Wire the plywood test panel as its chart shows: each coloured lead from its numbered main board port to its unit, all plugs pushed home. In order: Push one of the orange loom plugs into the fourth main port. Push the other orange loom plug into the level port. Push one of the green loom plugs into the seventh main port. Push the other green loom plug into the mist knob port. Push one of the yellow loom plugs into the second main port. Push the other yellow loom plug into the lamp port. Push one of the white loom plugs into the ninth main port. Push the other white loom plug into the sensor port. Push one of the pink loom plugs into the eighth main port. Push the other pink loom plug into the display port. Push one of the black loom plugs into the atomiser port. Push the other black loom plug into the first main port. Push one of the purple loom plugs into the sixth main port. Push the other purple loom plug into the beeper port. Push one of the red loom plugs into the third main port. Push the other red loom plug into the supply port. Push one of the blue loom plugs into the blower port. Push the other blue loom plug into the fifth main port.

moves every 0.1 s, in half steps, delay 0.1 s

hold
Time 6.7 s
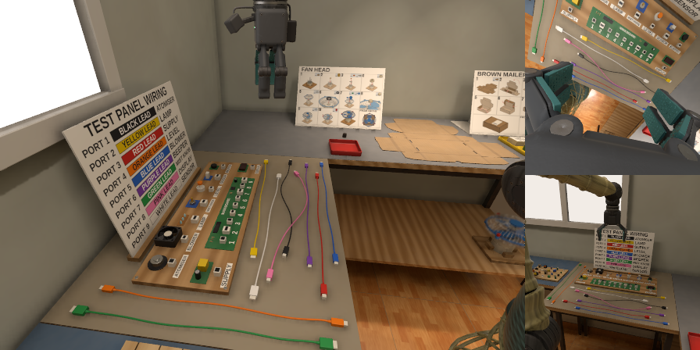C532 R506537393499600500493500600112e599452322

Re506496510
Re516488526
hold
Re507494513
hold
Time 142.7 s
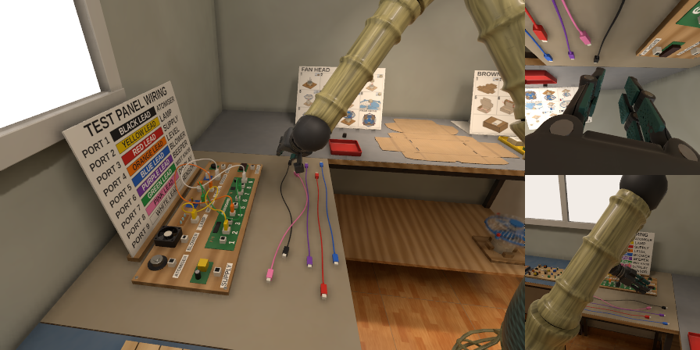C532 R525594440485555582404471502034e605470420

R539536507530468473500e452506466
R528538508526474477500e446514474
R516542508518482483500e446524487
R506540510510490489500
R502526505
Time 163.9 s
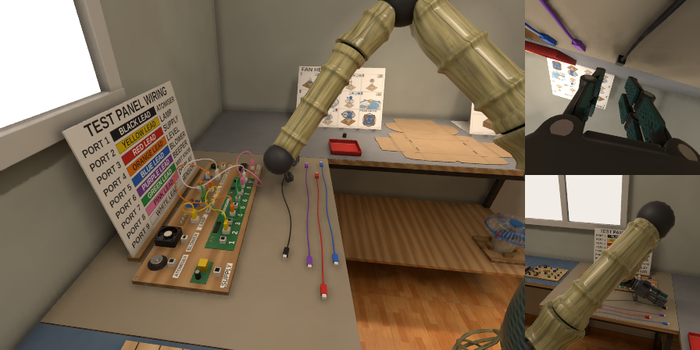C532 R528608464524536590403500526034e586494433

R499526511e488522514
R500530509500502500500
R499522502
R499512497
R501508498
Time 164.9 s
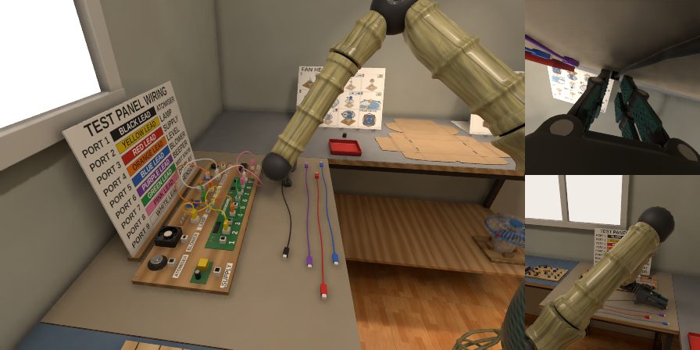C532 R528614466525536590404500527016e583498435

hold
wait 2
R496486486497502501500
R487470473495504504500e512484495
R478448461492508511500e522476496
R472438454489514517500e527472496
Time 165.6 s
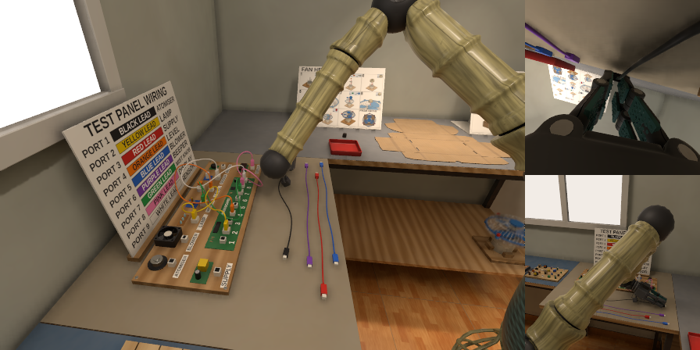C532 R526611463526538589404499528011e584497434

R466430441485520524500e526470493
R459432424483522527500e521474491
R458446408482524529500e508482489
R458462399481524531500e499488486
R459472393479524532500e492492485
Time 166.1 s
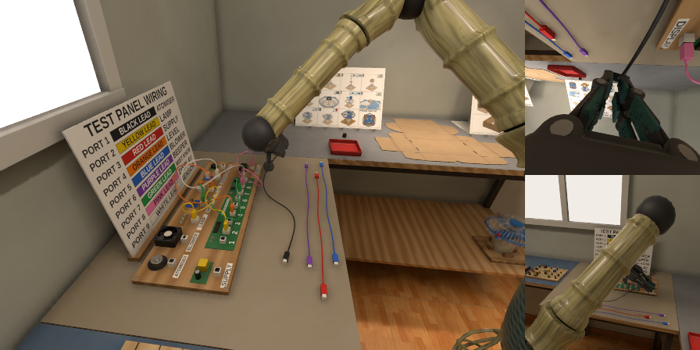C532 R517595444530556577413483546011e589490432

R460478391479526532500e491492484
R461480389479526532500e491494484
R461482389479524532500e491494484
R463484390479524532500e491494484
R463484390479526532500e491494484
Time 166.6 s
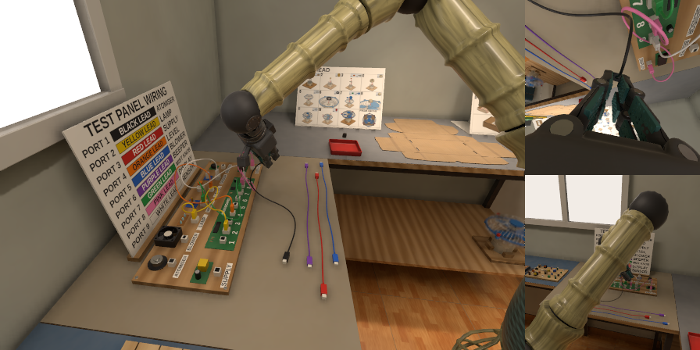C532 R506588415526577558433471568011e587487427

R463484390479526532500e491494484
R464484388479524532500e493492483
R464484388479524532500e492490480
R461484389479524532500e491490479
R453488392478524534500e487494477
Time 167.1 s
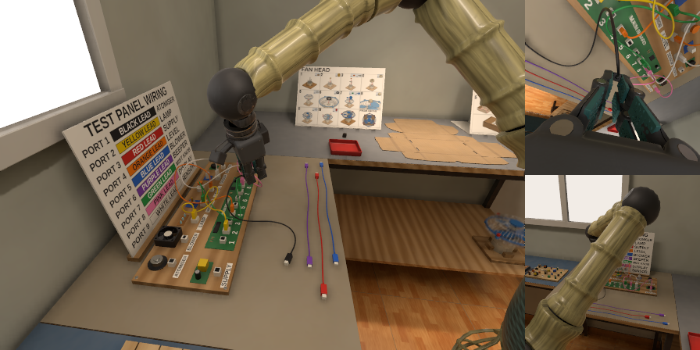C532 R496583385511592537459470586011e584484421

R446494397478524534500e483496473
R433498404478526534500e476500469
R423502410478526534500e469504468
R420514417479524532500e466510466
R420526428479522532500e463512467
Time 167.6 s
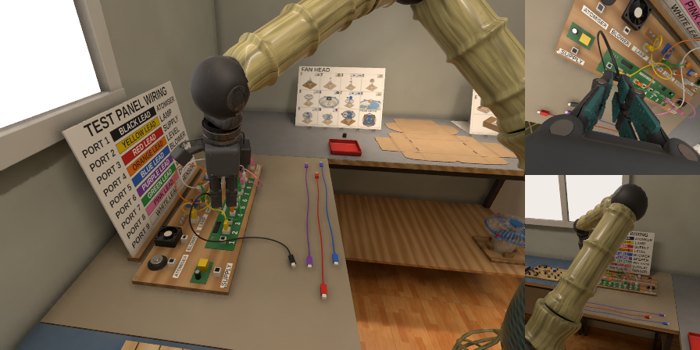C532 R480581357489598518489480597011e578483412

R433550451481520531500e468516479
R450572476483518527500
R464576495486516522500
R474566502489512517500
R480552503494506511500e480520499
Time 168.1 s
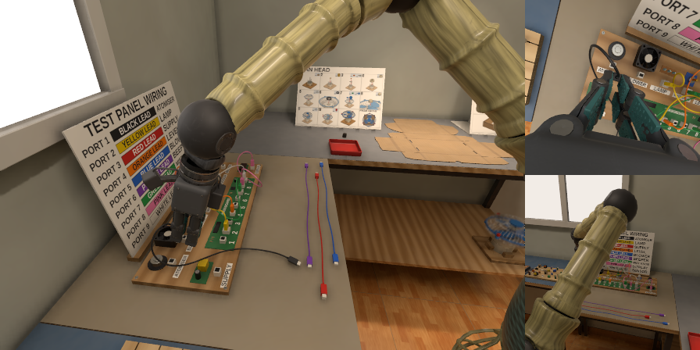C532 R464595346468595507510496599011e569487405

R483538502497502505500e482520500
R486526504
R493514501
R497506501
hold
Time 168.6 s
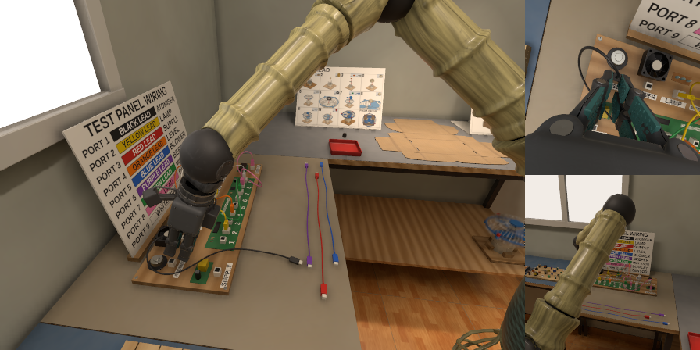C532 R460604346464593505513500599011e565491404

R498502499
R498500499
hold
hold
hold
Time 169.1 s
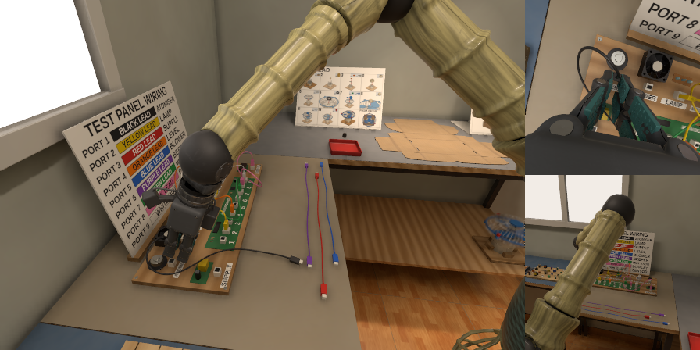C532 R459605347464593505513500599011e565492404

hold
hold
hold
hold
R501506498
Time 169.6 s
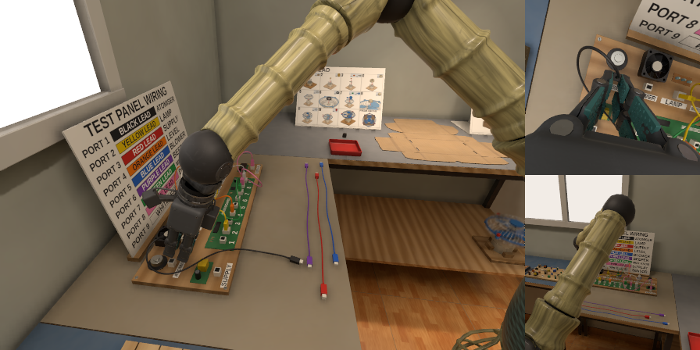C532 R459605347464593505513500599011e565492404

R500514496
R500514496
R501512498
R500512500
R500516500
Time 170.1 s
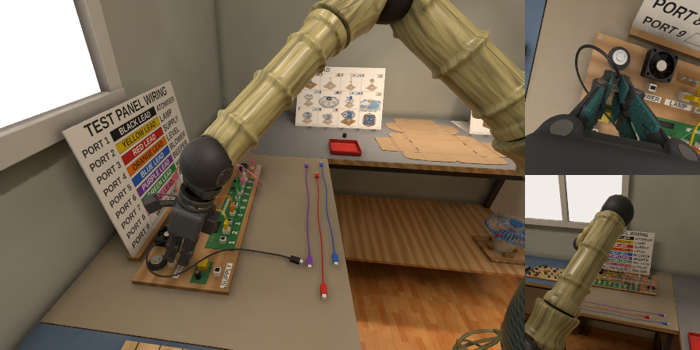C532 R459607346464593505513500599011e564492403

R503520499
R501522498e490512502
R500522500
R500518500
R503504499
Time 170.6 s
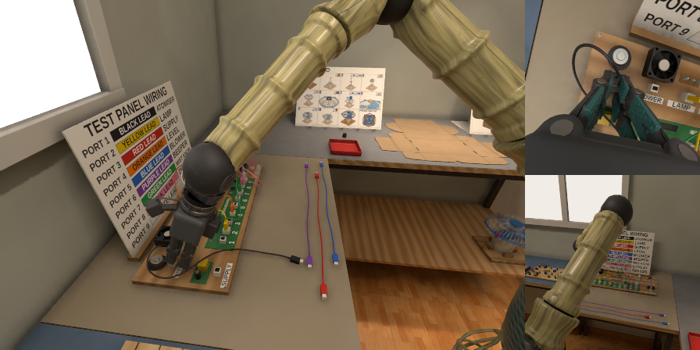C532 R459610346463593505513500599011e563493402

R503496499
R503494499
hold
hold
R501498498
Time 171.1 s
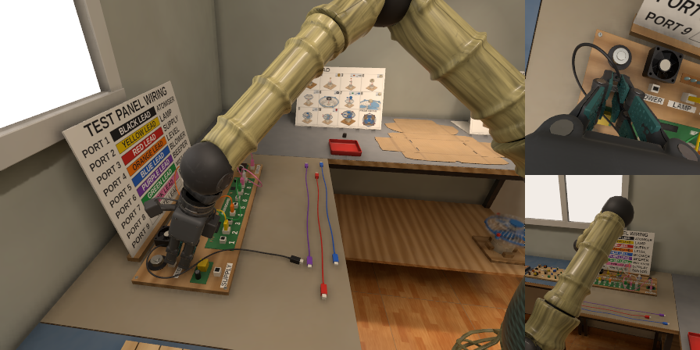C532 R459610346464593505513500599011e563493403

R501500498500500500510
R503500499500500500507
hold
R500500500
R501498498
R508478497
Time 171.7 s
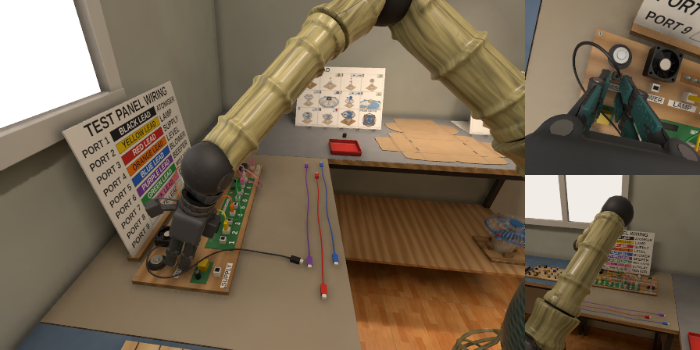C532 R459610346464593505513500599018e563493403

R515454497499500497500e522482514
R522436496497502489500e524488526
R527430496496502478500e519498528
R536430496494502465500e510508528
R548432491492502455500e501514523
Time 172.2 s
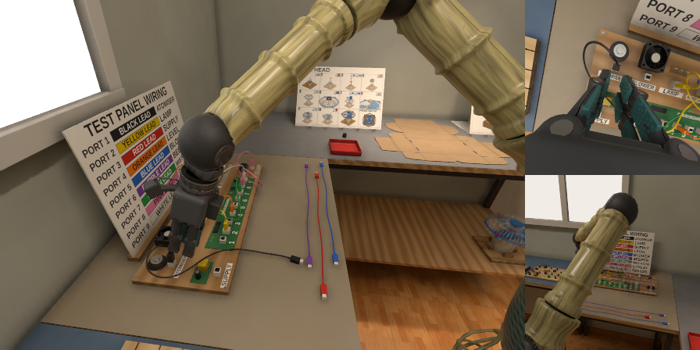C532 R464597345472596504514501599018e568490407

R565444489490504447500e494520520
R578460489488504442500
R586480496487504439500
R589498502487504439518e479540518
R585516511488504437500e474552524
